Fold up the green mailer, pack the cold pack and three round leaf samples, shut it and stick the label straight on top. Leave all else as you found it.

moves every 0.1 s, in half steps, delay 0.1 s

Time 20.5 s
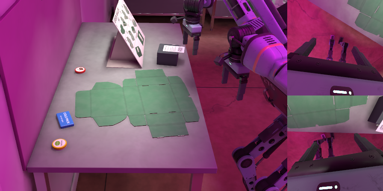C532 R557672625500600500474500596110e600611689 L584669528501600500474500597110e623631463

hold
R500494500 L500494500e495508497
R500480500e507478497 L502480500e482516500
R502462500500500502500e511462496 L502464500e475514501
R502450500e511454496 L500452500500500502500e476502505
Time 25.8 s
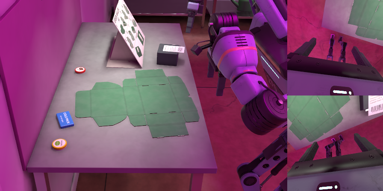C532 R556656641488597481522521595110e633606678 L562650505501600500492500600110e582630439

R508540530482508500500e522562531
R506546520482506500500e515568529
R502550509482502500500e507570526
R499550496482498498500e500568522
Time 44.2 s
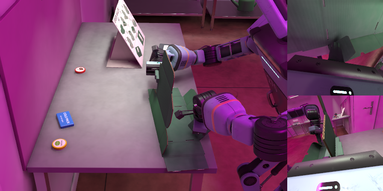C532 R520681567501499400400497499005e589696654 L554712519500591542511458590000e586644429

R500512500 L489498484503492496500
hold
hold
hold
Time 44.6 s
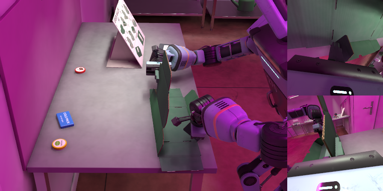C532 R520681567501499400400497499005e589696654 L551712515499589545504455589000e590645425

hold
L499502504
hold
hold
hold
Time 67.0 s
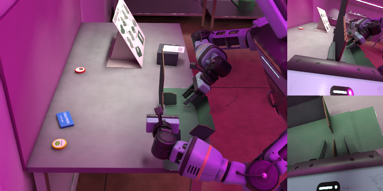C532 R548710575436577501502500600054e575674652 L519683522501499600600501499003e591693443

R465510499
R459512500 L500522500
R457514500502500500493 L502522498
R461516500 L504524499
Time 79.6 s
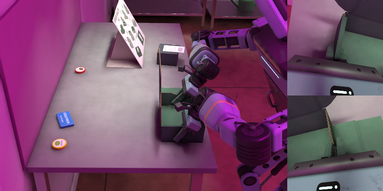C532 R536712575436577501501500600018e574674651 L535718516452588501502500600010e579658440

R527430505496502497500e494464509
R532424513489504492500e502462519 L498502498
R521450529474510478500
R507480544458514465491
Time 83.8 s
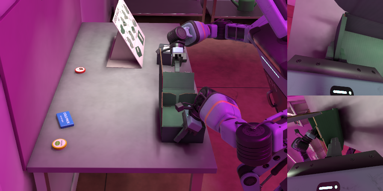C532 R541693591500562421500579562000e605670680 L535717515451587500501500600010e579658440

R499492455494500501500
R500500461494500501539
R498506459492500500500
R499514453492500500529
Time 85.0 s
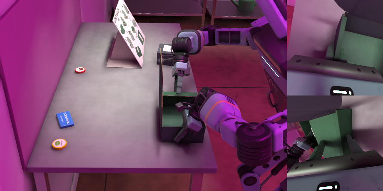C532 R539699568491578439494561579068e586673666 L535717515451587501501500600010e579658440

R492516500541508518500
R494516501541508520493
R493516503541510520500
R493516505541512520492 L500502500
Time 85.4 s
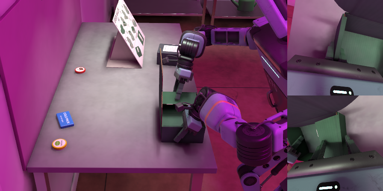C532 R538703568474592470492529595059e578669658 L535717515451587501501500600010e579658440

R495516507539514520500
R496516509539516518500
R498522512539516518500
R497528516535516517494e475498452
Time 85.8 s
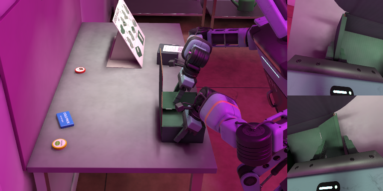C532 R536706570458591501501500600051e570668647 L535717515451587501501500600010e579658440

R497530524528512512500
R497526526517506507482
R498520518497498504500
R497516514482492500472
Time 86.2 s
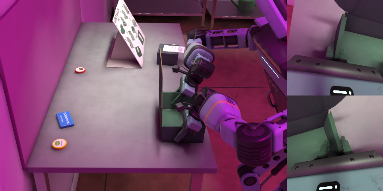C532 R536711573450585517508485599033e567668641 L535717515451587501501500600010e579658440

R496516509480488500500
R496516507486490499500
R497514504495496497500
hold
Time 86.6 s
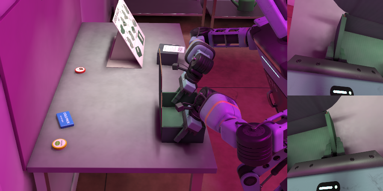C532 R536711573449586499499501600010e572669651 L535717515451587501501500600010e579658440

hold
R497516504500502498497 L498504500
R499522504 L498508500499500504500
R499530506502502498505 L498514500
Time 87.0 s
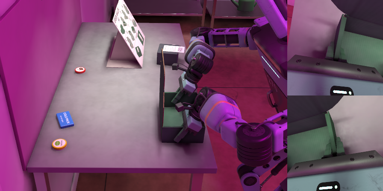C532 R536711573449586499500501600010e573670651 L535717515451587501501500600010e579658440

R499540504 L498518498
R499544504 L498524498
R499540506 L498530498
R499538506 L499532496
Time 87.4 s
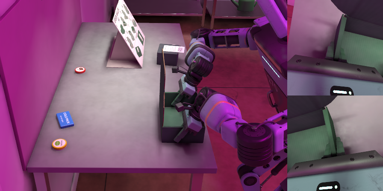C532 R536715573450586499499500600010e573671651 L535717515451587501501499600010e579658440

R497538505 L499534496
hold
hold
L499534496497498504500
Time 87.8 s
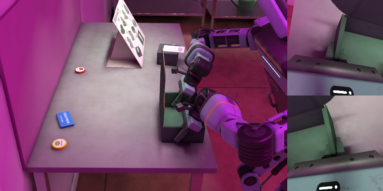C532 R536716573451587499499500600010e573672651 L535717515451587501501499600010e579659440

hold
hold
R495538505
R495540505
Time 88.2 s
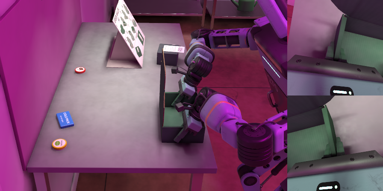C532 R536716573451587499500500600010e573672651 L535717515451587501501500600010e579659440

R495542505
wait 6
R495542505
R495544505
R495546505
hold
hold
hold
hold
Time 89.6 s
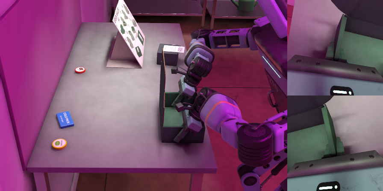C532 R536716573452588499500500600010e573672651 L535717515451587501501499600010e579659440

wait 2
R495538505e505512503 L499528496
R495530505e504506503 L499524496
R493516503 L499514496
R493502503 L499506494e500494498
R494494501 L499500494
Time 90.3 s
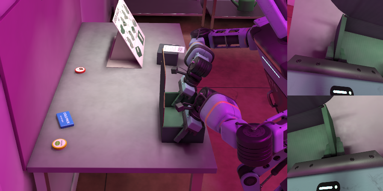C532 R536716573452588500500500600010e573671651 L535717515451587501501500600010e579659440

R494488501 L499498494
L501498496
L501502496
R499500504500502500500
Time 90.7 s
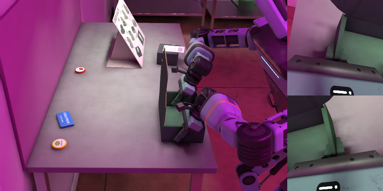C532 R536714573450587500499500600010e572671650 L535717515450586501500499600010e579657439

hold
B500499500
B503496500
B508490500
B513483500
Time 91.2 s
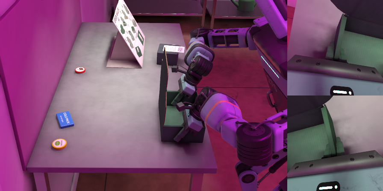C532 R536714573450586500499500600010e572671651 L535717515449586501500499600010e579657440

B518476500
B523471500
B525469500
B526467500
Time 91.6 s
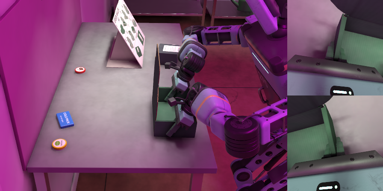C532 R529714581450586500499499600010e564671660 L528717522449586501500499600010e571657449

B526467500
B525469500
B522473500
B518478500
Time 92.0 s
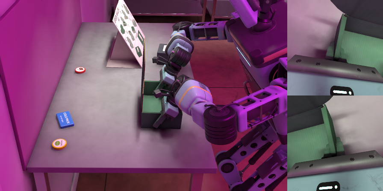C532 R514714596450587500499500600010e551671673 L514717538450586501500499600010e558657462

L501502494 B512484500
B507491500
hold
R500498500
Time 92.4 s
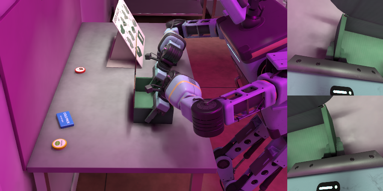C532 R508714603450587500499500600010e545671680 L507717545450586501500500600010e552657469

hold
hold
hold
R500498500500500500500 L500498500500500500500
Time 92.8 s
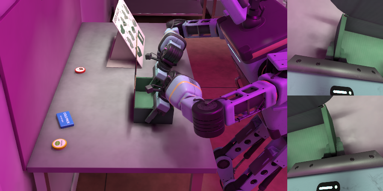C532 R508714603450587500499500600010e545671680 L508717544450586501500499600010e552657469

R500496500500500500510 L500496498500500500510
R500492500500502500503 L501492496498500500503
R500484498498502500516 L503486495498500500513
R509456498498500498500 L511460496498500498500
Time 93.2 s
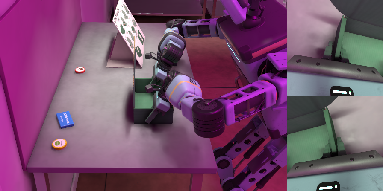C532 R508713603450587500500500600013e545670680 L508716544450586501500500600013e552657469

R518424500499500496521 L519432496499500496518
R525398499501500496500e485448495 L520414490499502496500e507450485
R523390498501500496500e484438491 L515420475501504496500e518450471
R513406496e487430495 L493450442501512496500
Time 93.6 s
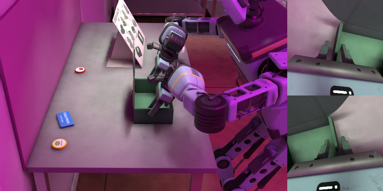C532 R511702603452588500500500600036e543663680 L510705543451587500501500600036e553650467

R505434497e492440498 L469488410500518498500
R500464498500500498500 L458504394500522500500
L455508389500524502500
L456508391500524502500
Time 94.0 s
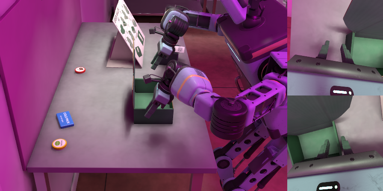C532 R513683603452588500500500600036e541652679 L507697528453588505511500599036e565647452

L456506391500522500500
L456506391500522500500e552502464
L457508389500524502500e544500472
L457508389500524502500
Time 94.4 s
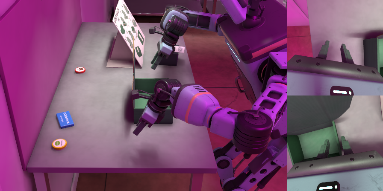C532 R513683603453588500500500600036e541652679 L496698502454588515530499596036e578649441

L458506392500524502500
L458508392498524500500
L456508391498524500500
L456508391500524502500
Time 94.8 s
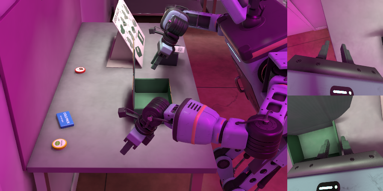C532 R513683603453588500500500600036e541652679 L488699481456587522544499590036e583650438

L460506396500522502500
L468504414500518502500
L477504440500512502500e465500520
L488504469498506502500
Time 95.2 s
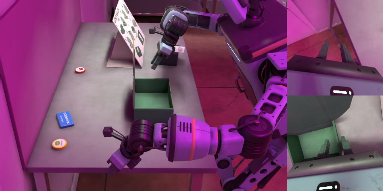C532 R513683603453588500500500600036e541652679 L478701456460587530560499580036e577653442

L496500489
hold
L500500500500500500500
hold
hold
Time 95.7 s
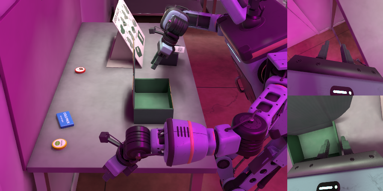C532 R513683603453588500500500600036e541652679 L476701452461587531562500579036e575653444

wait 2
L500500498
L500498498
L500498498
hold
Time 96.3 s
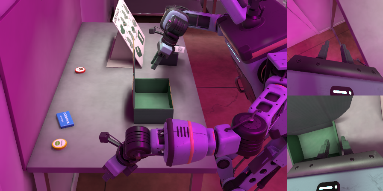C532 R513683603453588500500500600036e541652679 L476701451461587531562500579036e575653444

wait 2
B500501497
B502501487
B505501472
B508501457
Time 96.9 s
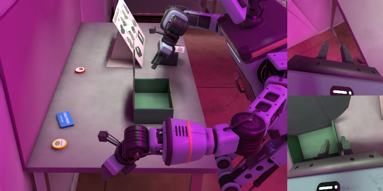C532 R514683604453588501501500600036e542652680 L474701453461587532563500578036e572653444

B510501446
B512501437
B513501431
B513501428
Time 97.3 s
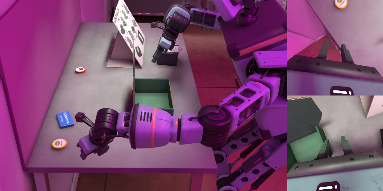C532 R515683619454588507514500599036e555652692 L456701475466587536573500569036e549653455

B513501429
B513501432
B511501439
B509501449
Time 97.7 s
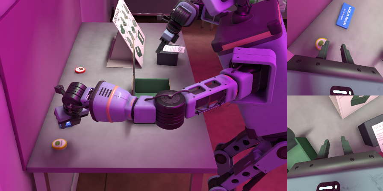C532 R521683643456588517535500594036e576652706 L433701515474587543586500551036e519653476

B507501460
B505500475
B502500489
hold
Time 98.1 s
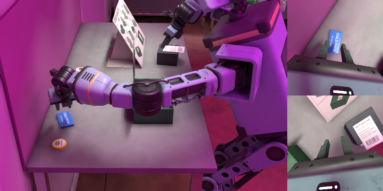C532 R529683659459588523549500587036e590652712 L422701546481587546593500538036e504653490

hold
hold
hold
hold
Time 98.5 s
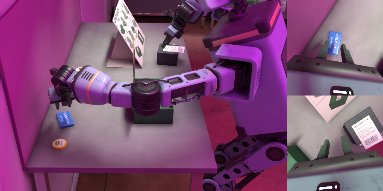C532 R529683659459588523549500587036e590652712 L422701546481587546593500538036e504653490

hold
hold
hold
L500500502500500500509
L499500504
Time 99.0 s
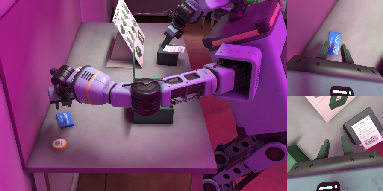C532 R529683659459588523549500587036e590652712 L422701546481587546593500538036e504653491

L499500504500500500517
L499502504
L499502506500500500526
L498502508500502500500
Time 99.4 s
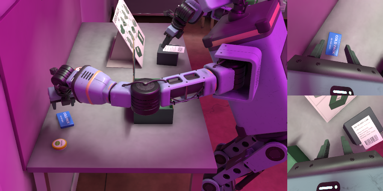C532 R529683659459588523549500587036e590652712 L422701547481587546593500538062e503653491

L498500508
hold
L500500502
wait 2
L500516500
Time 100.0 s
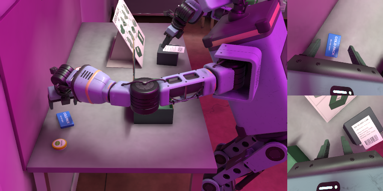C532 R529683659459588523549500587036e590652712 L421701548481587546593500537085e503653492

L498534502500498500500
L497552505
L497560505500498500494
L499560504500498500500
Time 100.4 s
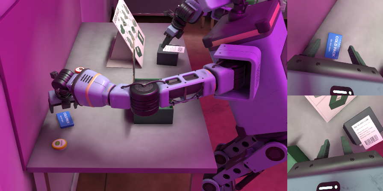C532 R529683659459588523549500587036e590652712 L421708549481587546593500538085e503656493

L500548502500498500493
L500530502
L500516500
hold
